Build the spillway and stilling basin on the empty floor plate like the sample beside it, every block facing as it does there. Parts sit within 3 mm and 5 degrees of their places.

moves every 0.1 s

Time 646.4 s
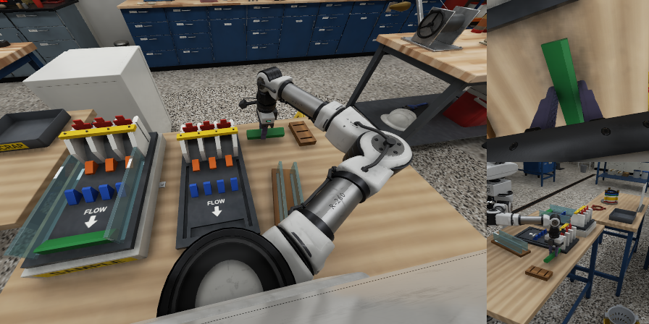C551 R519615380500600500493500600030e565560303 E490552

R498467492500533500500
R495468488500538500500
R493472484500540500500
R493477481500541500500
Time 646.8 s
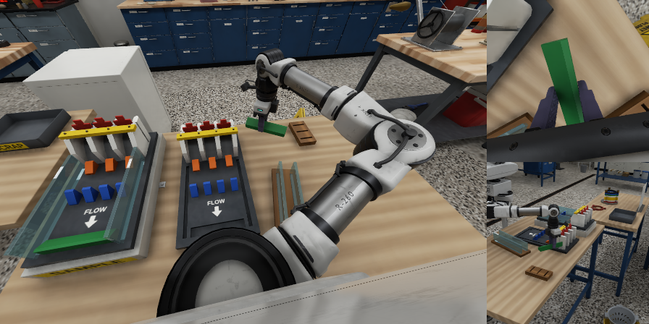C551 R517601376500600500546500589030e565551300 E490552

R493482479500541500500
R491486478500541501500
R491490476500541501500
R491493476499541500500
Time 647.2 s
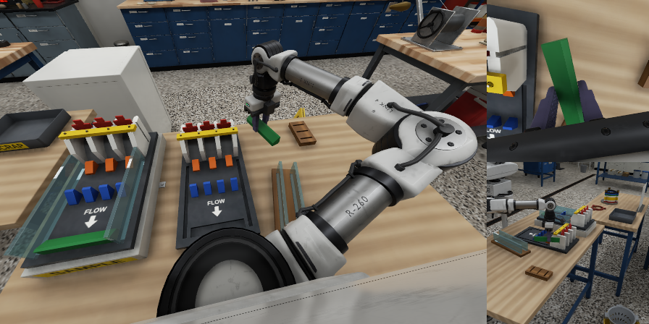C551 R513595366500600501589500546030e566543293 E490552

R491495476499541500500e505495489
R491497476500541500500e507501489
R491499475500542500500e506500489
R491499475499542500500e506501490
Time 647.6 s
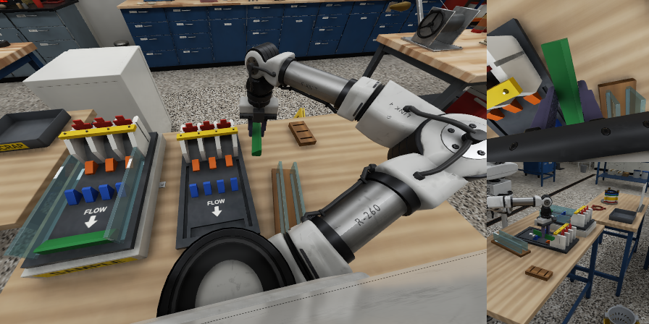C551 R509594356501600501599499486030e569541288 E490552

R491499475499541501500e505498489
R491500474499541501500e506502490
R490501472499541500500e505499489
R489503471499541500500e505500490
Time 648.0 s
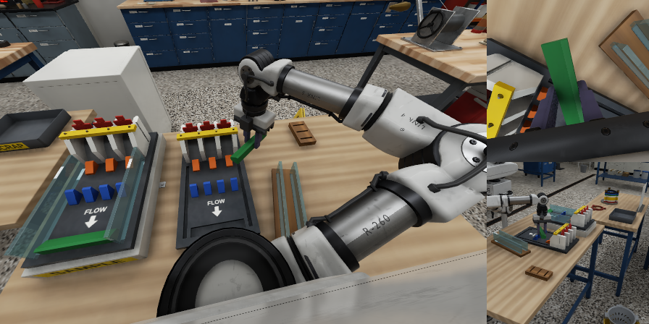C551 R505594344500600500573499432030e571541283 E490552

R488504470500540500500e505501490
R488506470500538500500e504497488
R491510475499531501500e504501491
R494512482499522501500e505510497
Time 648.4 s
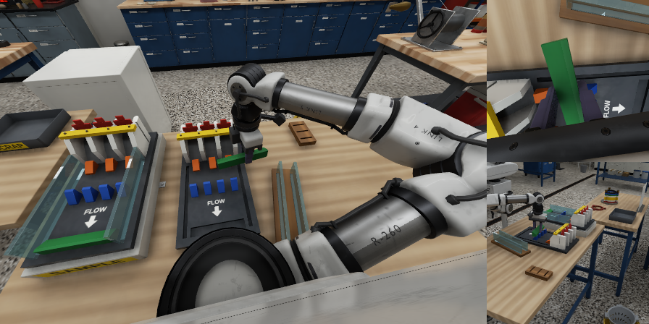C551 R500597332501600500527499404030e573540279 E490552

R497508491499512501500e504511501
R499503497500504500500
hold
hold
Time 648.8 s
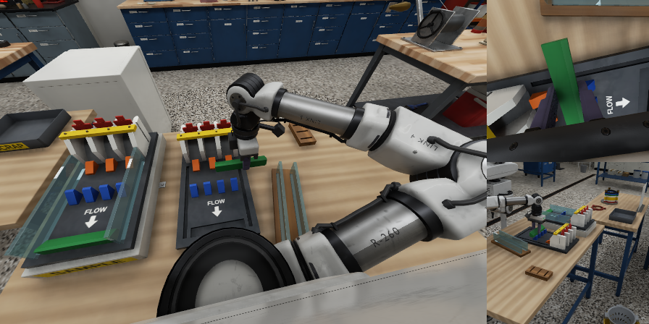C551 R499600329500600499517499401030e574543279 E490552

R500499501 B500501500
B494505500
B483511500
B470518499
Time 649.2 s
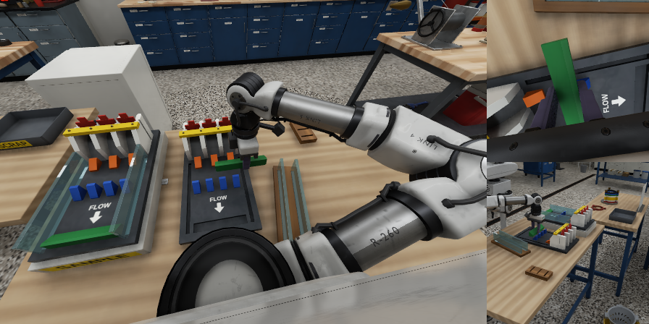C552 R499600330500600499517499401030e574543280 E490552

B459525499
B452529499
R499499499 B449531499
B450530498
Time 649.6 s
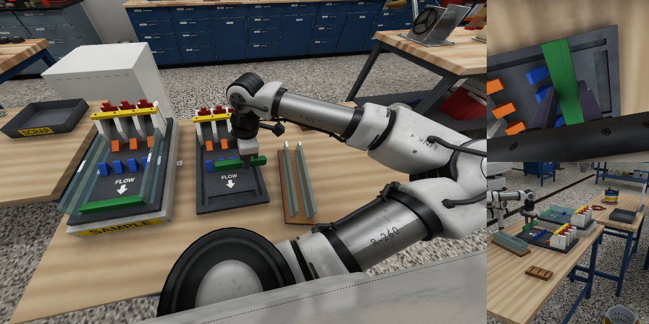C551 R499599330500600499517499401030e575543282 E490552

B455528498
B463523499
B474517500
B486509500
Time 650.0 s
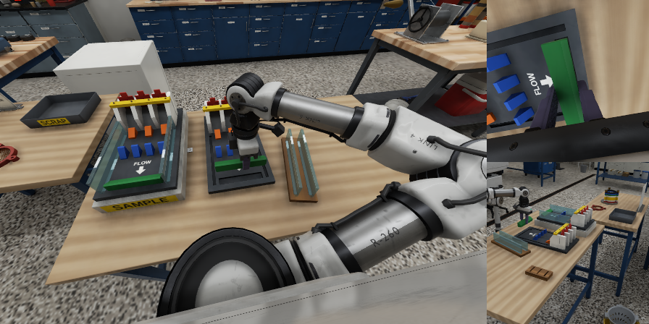C551 R499599330500600500517500401030e574543280 E490551

hold
hold
hold
hold
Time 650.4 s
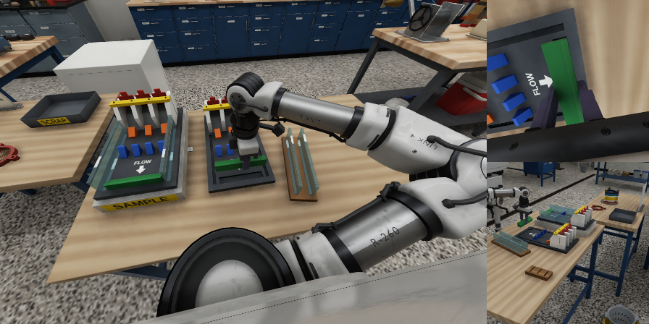C551 R499600330500600499517499401030e574543279 E490552

hold
hold
R501512501
R501525501
R500531501
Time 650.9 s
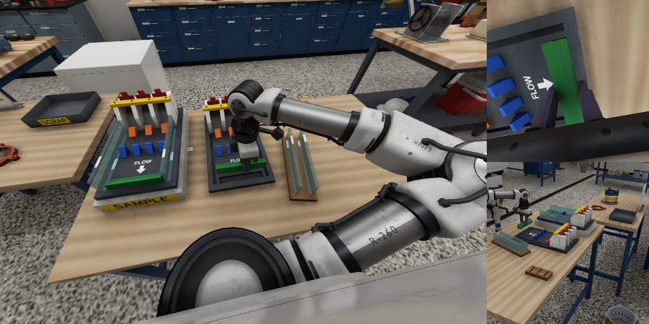C551 R500605330500600499517499401030e574545279 E490552

R500528500
R500520500
R500512500
R500506500
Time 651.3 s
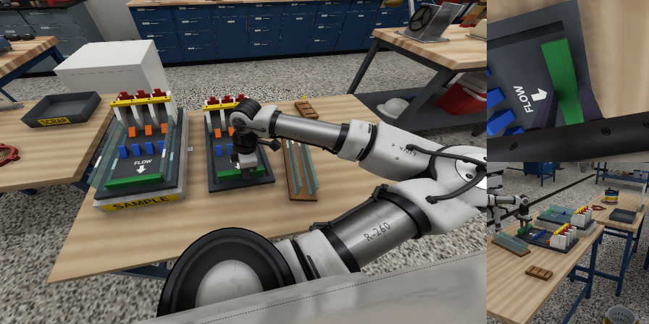C551 R500614330500600499517499401030e575549281 E490552

R500503500
hold
hold
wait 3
R501500500
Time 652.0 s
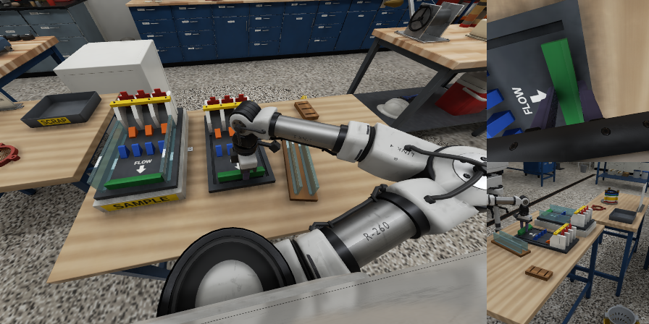C551 R500615330500600499517499401030e575549281 E490552

hold
hold
R500499500
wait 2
R500502500499500500500
R500505499
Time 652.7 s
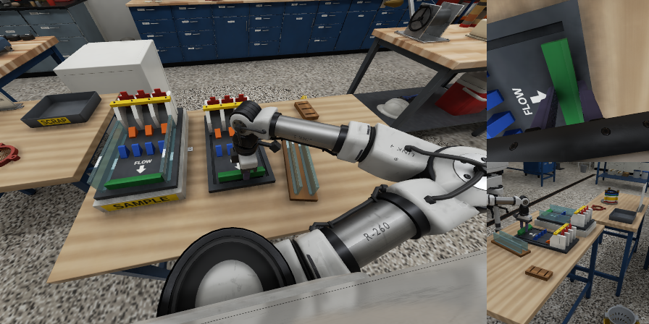C551 R500616330500600499517499401030e575549281 E490552

R499506499499499500500
R499505500
R500505500500500500500
R500505500
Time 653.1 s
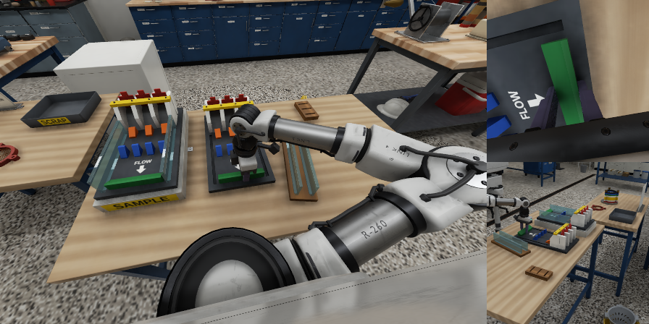C551 R500618330500600498517498402030e575550282 E490552

R500503500
R500501500
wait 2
R500501500500500500510
R500501500500500500508
hold
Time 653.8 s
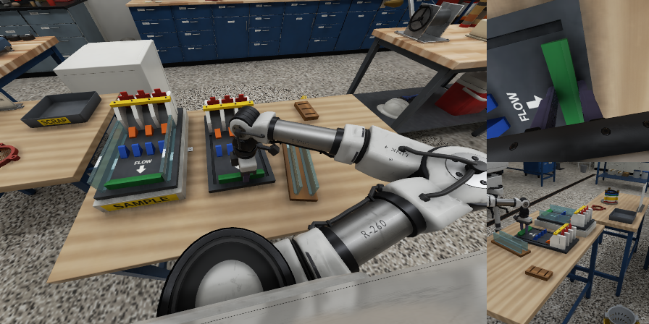C551 R500619330501600499517498402030e575550282 E490552

hold
hold
hold
R500493500
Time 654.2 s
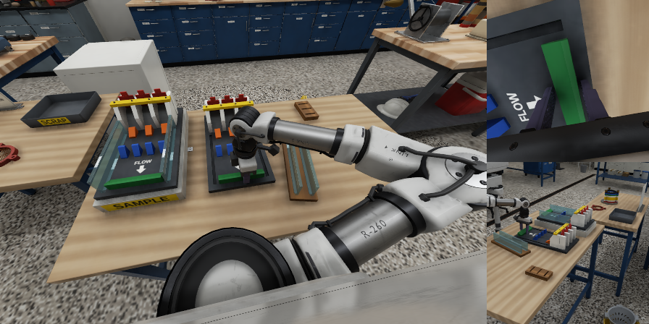C551 R500619330501600499517498402038e575550282 E490552

R500479500500499500500e500495497
R502462500500494500493
R507447501500485500500
R516442504500476500500
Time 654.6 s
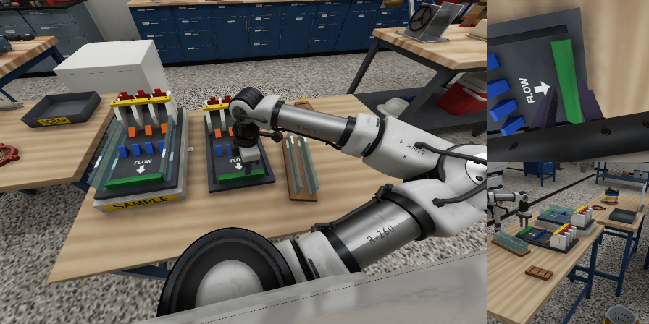C551 R501604330501600499528499404031e575546279 E490552

R527443507500469500500e505499486
R541453511500465500500e507505483
R553467514500463500500e507500476
R560481517500462499500e507495471
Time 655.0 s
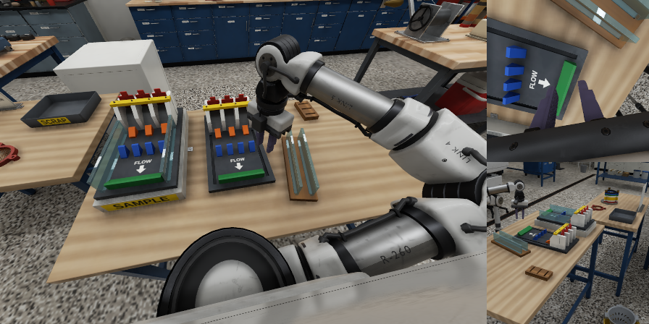C551 R517584334500600499570499429031e577546271 E490552

R563491518501462499500e505497474
R563499518501464500500e505502479
R561504517500468500500e502497483
R554508514500475499500e502500489
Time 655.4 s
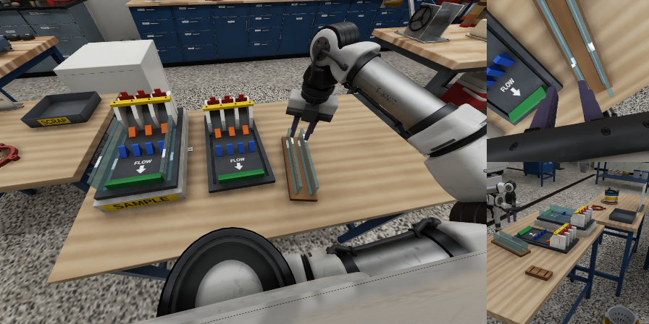C551 R543582342499600500597501474031e579545261 E490552

R543511511500482499500e503507495
R529514508501488499500e504512499
R514516505501494499500
R504512502
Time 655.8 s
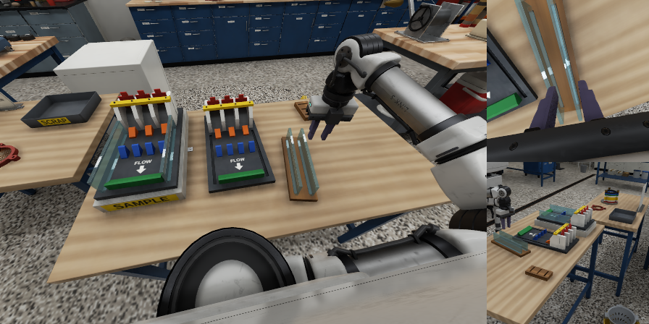C551 R557588345500600500600500493031e580549260 E490552

R501506500
R500502500500500500500
R500500500
hold
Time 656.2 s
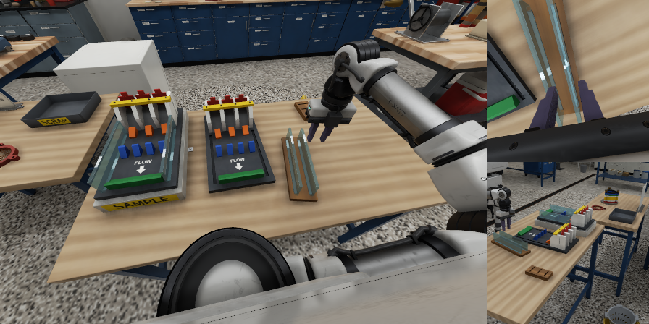C551 R557589345500600500600500494031e581550260 E490552

R500506500
R500517499
R500526499
R499531499
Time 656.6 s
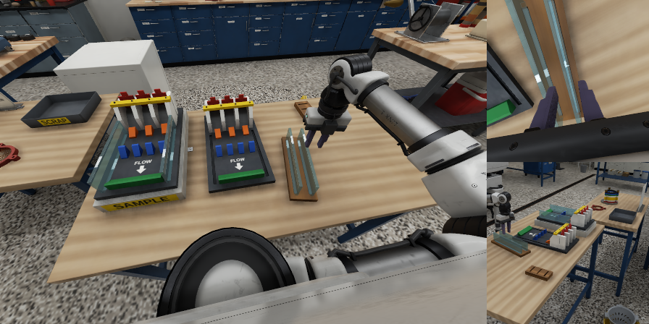C551 R557597345500600500600500494031e581553259 E490552

R499532499
R499531500
R500525500
R500519500
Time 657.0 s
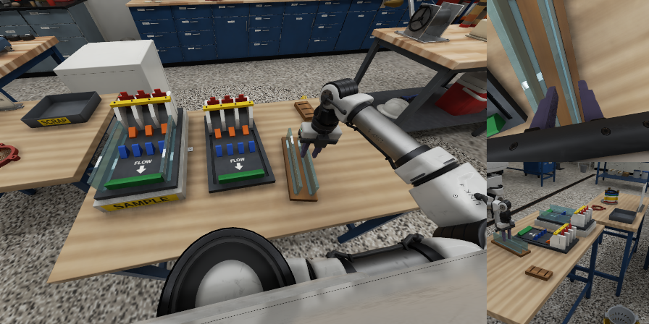C551 R557609344500600500600500494031e583559258 E490552

R500511500
hold
R500501500
R500500500500500500470
hold
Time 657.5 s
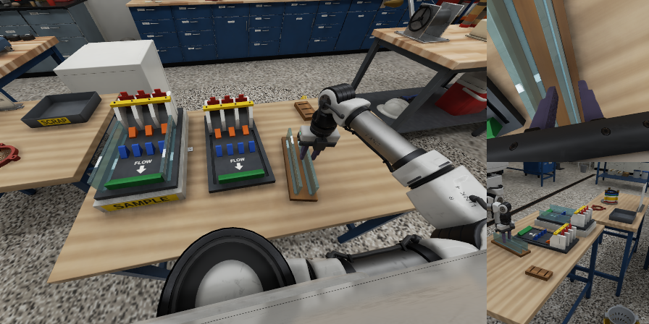C551 R557611344500600500600500494031e583560258 E490552

hold
hold
hold
hold
R500499500
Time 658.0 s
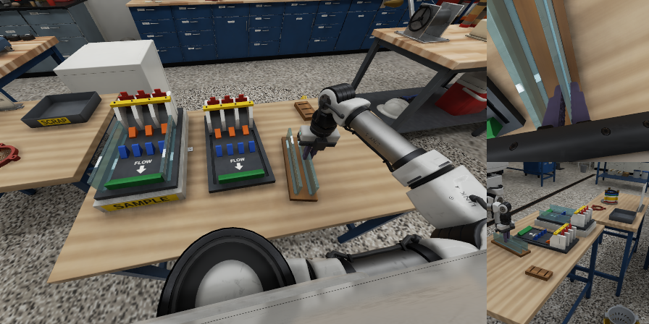C551 R557611344500600500600500494010e583560258 E490552

R500494500
R500488500
R500485500
R500486500
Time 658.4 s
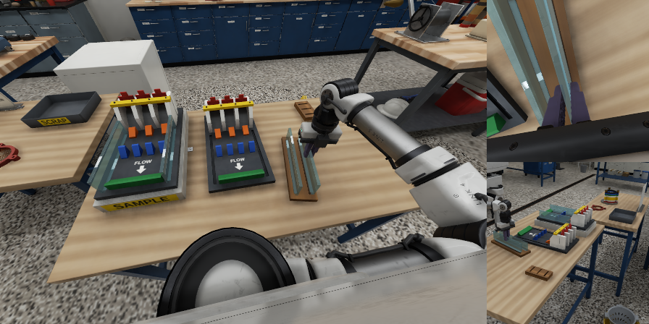C551 R557607344500600500600500494010e583558258 E490552

R500491500
hold
hold
hold
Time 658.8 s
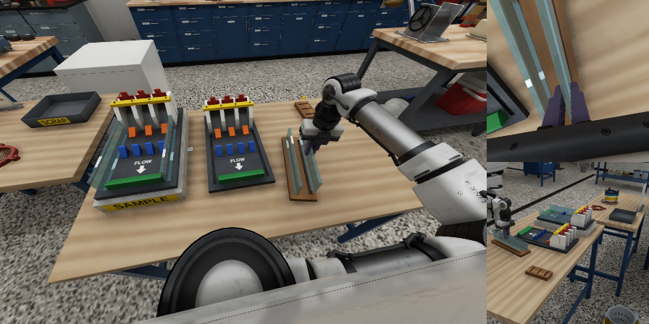C551 R557605344500600500600500494010e582557259 E490552

R500486500
R497471501500499500500
R484463506500497500500
R468464512500495500500
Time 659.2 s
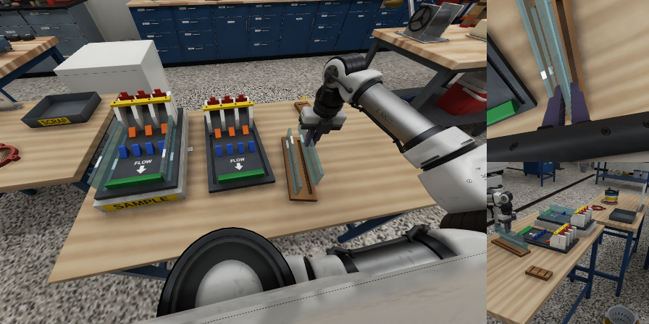C551 R552593346500600500600500497010e581552261 E490552

R453475519500492500500
R444488522500491500500
R440498524500491501500
R442505523500491501500
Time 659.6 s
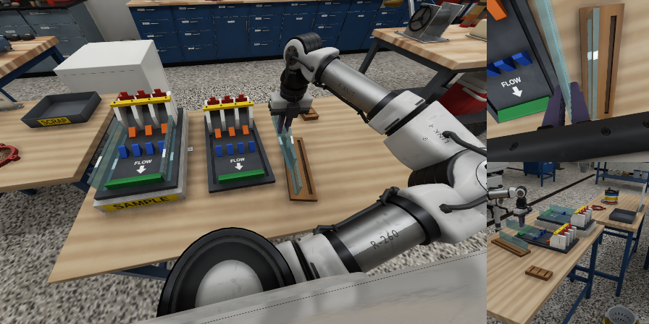C551 R528589356500600500600500510010e575547278 E490552

R450516520500492500500
R462527515500494500500
R479532508
R493530503501499501500
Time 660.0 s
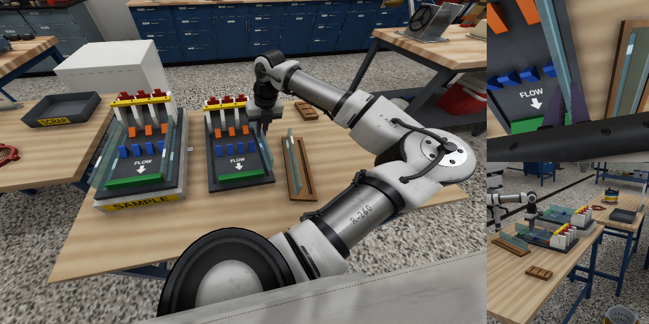C551 R515601362500600499599500517010e570549291 E490552

R500522500
R501514500
R500507500
Re500506502
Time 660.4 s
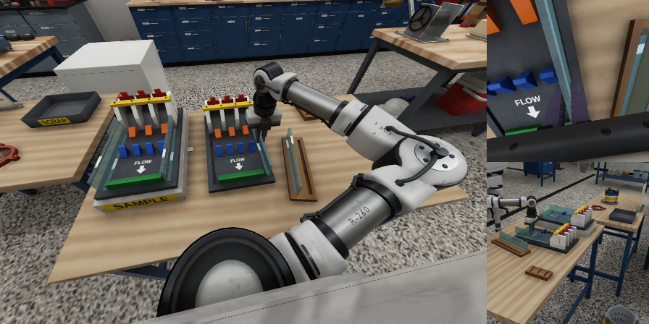C551 R515606362499600500599501517010e571553291 E490552

R501500500
hold
hold
hold
R500501498498499499500
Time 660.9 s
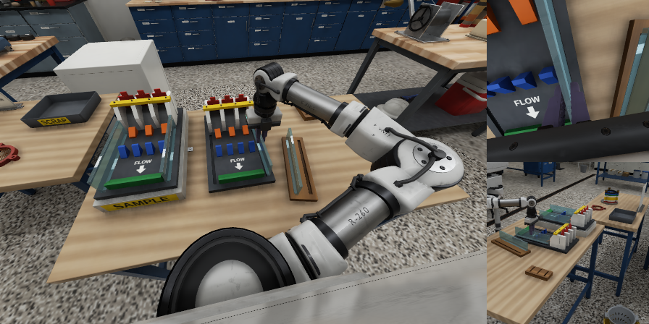C551 R515606362499600500599501517010e571554291 E490552

R499503497497499498500
R499504499497500499500
R500504500
R500502501
